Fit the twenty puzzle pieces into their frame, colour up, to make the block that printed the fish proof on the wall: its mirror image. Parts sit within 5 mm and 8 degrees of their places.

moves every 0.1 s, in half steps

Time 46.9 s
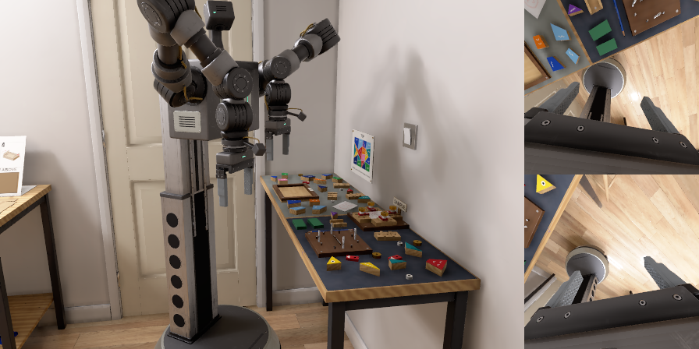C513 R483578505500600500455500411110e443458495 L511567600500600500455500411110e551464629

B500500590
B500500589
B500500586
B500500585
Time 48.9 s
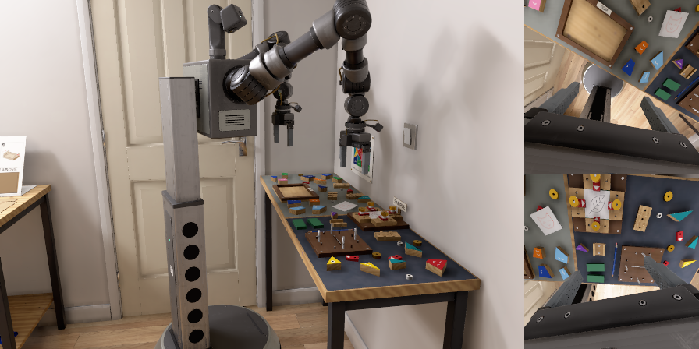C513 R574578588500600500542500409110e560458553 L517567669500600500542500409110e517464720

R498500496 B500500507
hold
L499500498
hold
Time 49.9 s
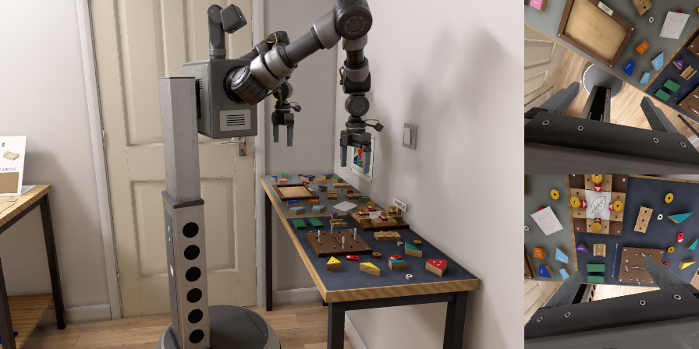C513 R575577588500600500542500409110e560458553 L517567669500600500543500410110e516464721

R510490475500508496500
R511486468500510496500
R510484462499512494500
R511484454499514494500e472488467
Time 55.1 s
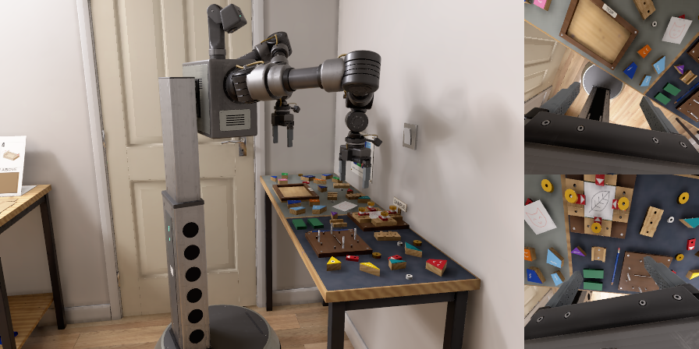C513 R575591590499600500549500413103e565497536 L517569672501600500548500412100e516465722

R504506531497472504500 L497526562502472495460
R506508535497466504460 L496532573504468494460
R507508537496462504460 L494534579505464493466
R506508539496460504470 L494536579507462492500
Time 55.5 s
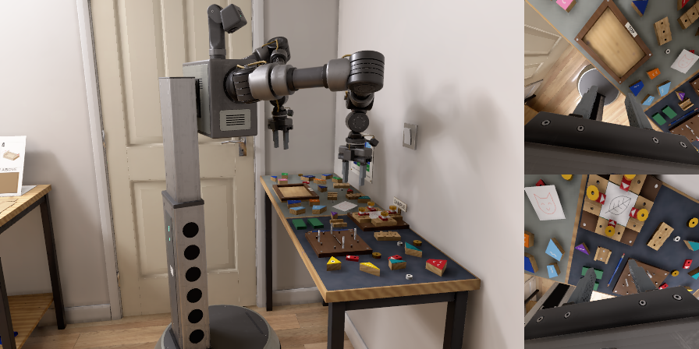C513 R576592597497600497568500427052e570496544 L516575687505600504567500426045e516469732

R506508539496460504500e527492558 L493536581508462494500e494520543
R508508539497460504500 L494536583506462495500e491522545
R508506539496460502500 L495534580506462495500
R506508539495460503500 L495536580509462496500
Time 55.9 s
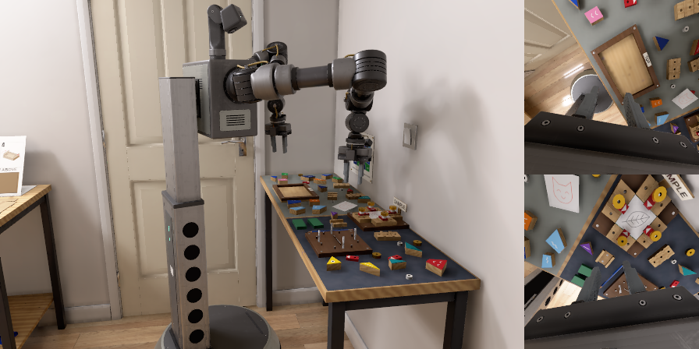C513 R578594605496600493586500449040e575495556 L515583703507599510585500447045e514474741

R508508539495460503500 L493538581509462496500
R508508539495462503500 L495536580509462496500
R508508539496462502500 L495536580509464496500
R506508539496460500500 L494536579508464498500e482544554
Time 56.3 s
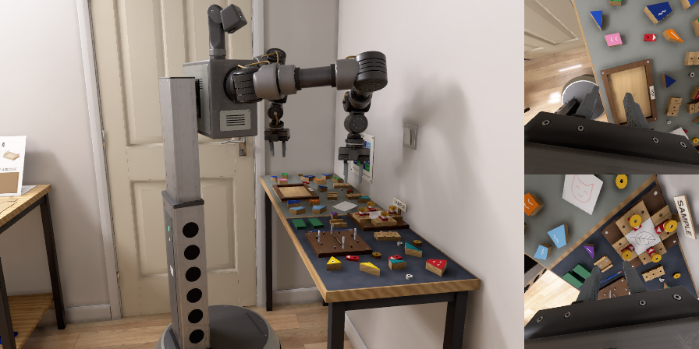C513 R580596613497599488597500475040e579496568 L514591720506598518596500471045e512481751

R506508539496460500500 L494538579508462498500e478550560
R506508539494460501500 L495538580510462497500
R508508539494460501500 L495538580511462499500
R508508539495460498500 L494540579509462500500
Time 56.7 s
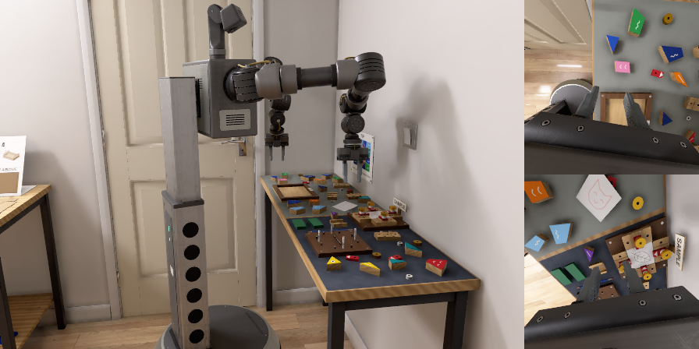C513 R581597621500599484600500504040e581496580 L513599736500597525600500498045e508490762

R507508537495460498500e503496556 L495540576509462500500
R507508537495462498500e501496560 L495542576509464500500
R508508539495460498500 L495544576509462500500e471550541
R509508540495460498500 L495546576510462502500e470560539
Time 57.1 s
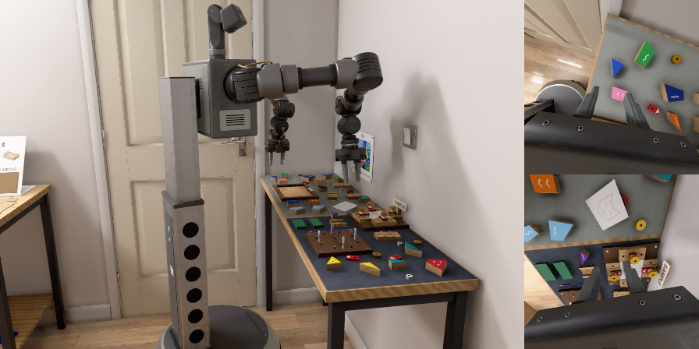C513 R583599629507598481595500531040e581496591 L513607752492595530597500525045e502498770

R506510539495460498500 L495550572510462502500e477554529
R506510539495460498500e501502529 L496550560508468503500e487542513
R508508539496460497500e495502545 L497544548507472501500e494534505
R509510536496462496500 L497538530505478502500
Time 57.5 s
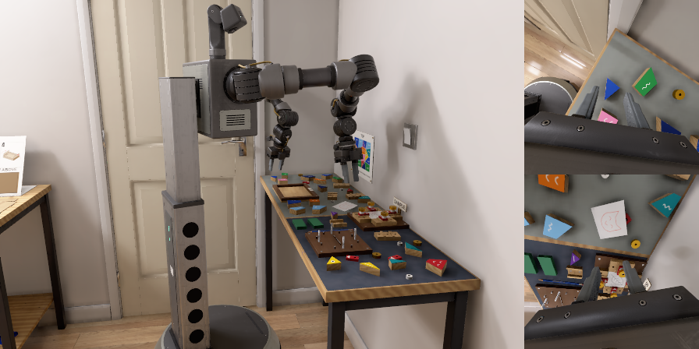C513 R584601637513597481582500557040e581497601 L512617763483593532589500546045e499507774

R508508539496460496500 L498528519503484501500
R506508539496460496500 L500516509502492499500
R506508539496460496500 L499506503
R507508537496460496500 L500500500500500500500
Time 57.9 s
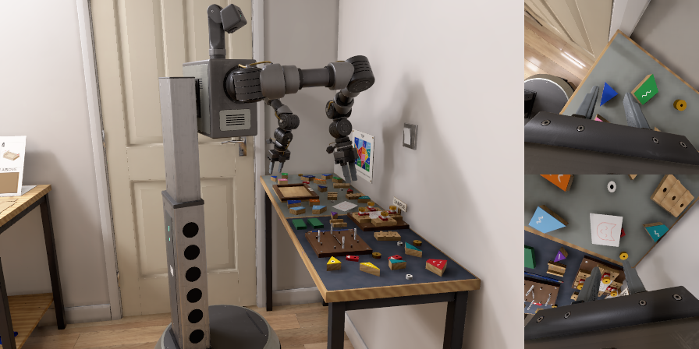C513 R586603644521596482566500575040e579497610 L512620765482593532586500550045e499511774

R507510537498460496500
R507510537498462496500
R508510539497462495500e496516515
R508510539497460495500e497520513
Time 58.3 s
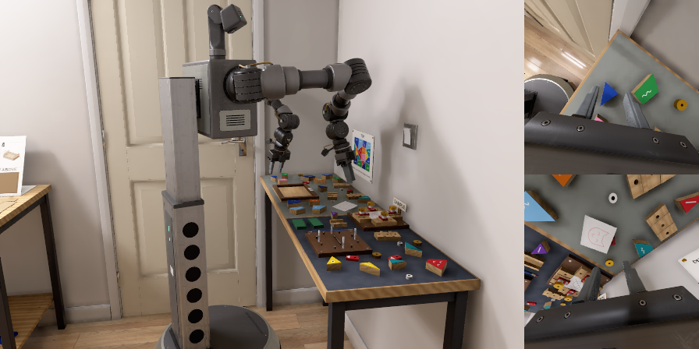C513 R587605652528595487540500592040e578499616 L512620765481593532586500550045e499511774

R508510539497460495500e496512511
R508508539499460494500e495504513
R507510537499460494500e498516510
R507508537500460496500e502522499 Le498500501
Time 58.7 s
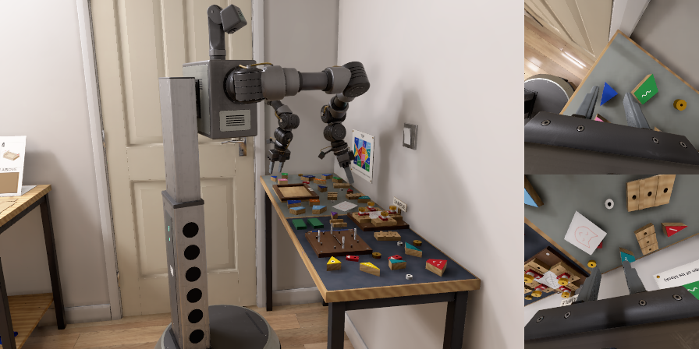C513 R589607660535594495512501599040e577502618 L512620765481593532586500550045e499511774

R507512537500460496500
R508510539502460495500
R507510537502460495500
R507510537502460495500
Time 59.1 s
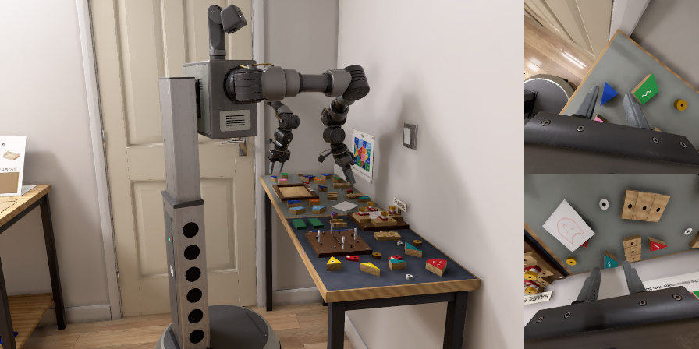C513 R591609668537593506483500599040e577505618 L512620765481593532586500550045e499511774

R507510537502460495500e505520488
R508510539502460495500e505526487 Le501496497
R507512537502462495500
R508510539504460494500
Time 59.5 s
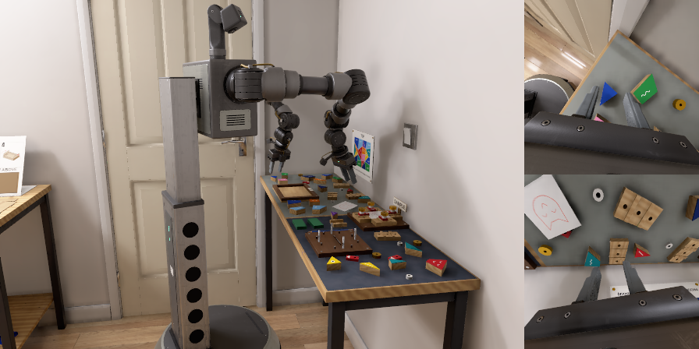C513 R592611675538591517457501590040e578508617 L512620765481593532586500550045e499510774

R504516536502460495500
R508510539503460496500e505520482
R506512539504460496500e503526483
R509514536504460496500e504518485
